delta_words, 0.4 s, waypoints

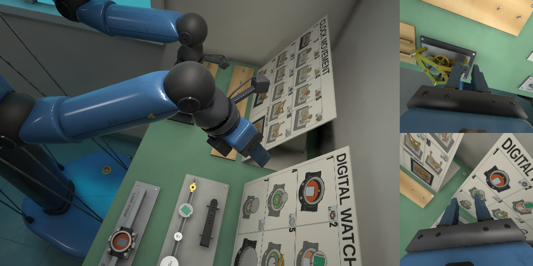R 136 442 274, 61 79 0, 50 -39 -77, 38. L -1 564 540, 0 100 0, -14 0 -99, 26. Base. Camera 1520, 4 81 59, 100 -5 0

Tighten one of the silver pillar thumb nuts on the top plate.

R right 0 L away 1 tipaway 0 open 6 B500500500
